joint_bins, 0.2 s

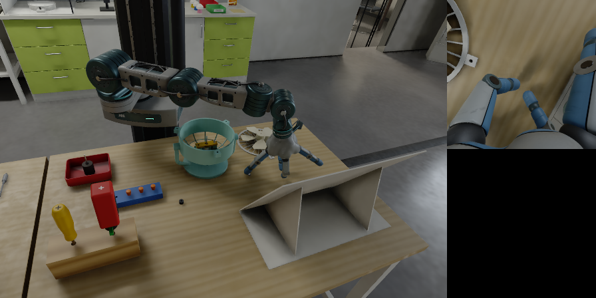R joints -1 -75 82 15 -13 71 84, 337 600 28, -2 22 -97, 100 9 0, 14, tips 0 -17 158, 124 0 138, 0 17 158, -124 0 138. Torso joints 567. Base. Camera 1036 395 654, -78 -1 -62, -7 99 8

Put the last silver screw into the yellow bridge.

125 132 128 129 128 128 128 23 128 128 128 128 128 128 128 128 128 128 128 128 128 128 128 128
